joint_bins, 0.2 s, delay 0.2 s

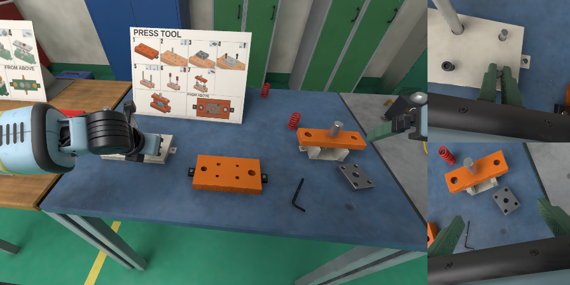R joints 97 65 -48 129 -113 100 61, 490 -327 202, 54 -8 -84, -13 -99 0, 110. L joints 108 54 -92 119 48 -71 -110, 552 234 38, 56 -2 -83, -4 -100 0, 9. Torso joints 400. Base. Head 7 46. Camera 196 10 456, 69 8 -72, 12 -99 0

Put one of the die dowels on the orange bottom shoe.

128 128 128 128 128 128 128 255 134 119 132 130 137 123 122 0 128 128 128 128 128 128
